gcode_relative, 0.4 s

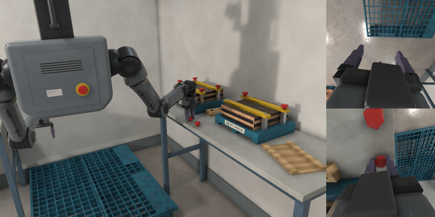R 399 -676 873, 0 0 -100, -16 99 0, 32. L 525 213 848, 0 0 -100, 0 -100 0, 94. Base. Camera -1043 -69 1501, 90 -27 -34, -30 -95 -5

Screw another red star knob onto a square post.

T1 G91 G1 X-0.2 Y0.1 Z4.0 A0.0 B0.0 C0.0 S23.0
